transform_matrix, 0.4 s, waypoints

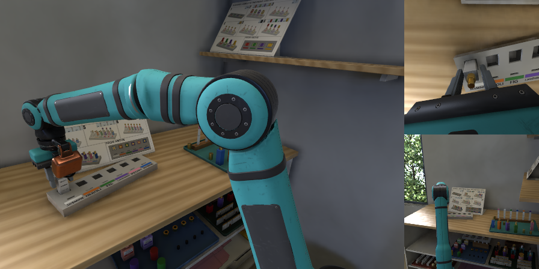R 588 543 71, 0 0 -100, 54 -84 0, 39. Camera -93 339 488, 86 -34 -38, -35 -94 5
matrix: 0.843 0.538 0.001 0.588 0.538 -0.843 0.004 0.543 0.003 -0.003 -1.000 0.071; gripper: 0.039

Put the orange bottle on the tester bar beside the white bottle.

matrix: 0.849 0.529 -0.001 0.588 0.529 -0.849 -0.004 0.540 -0.003 0.003 -1.000 0.137; gripper: 0.042
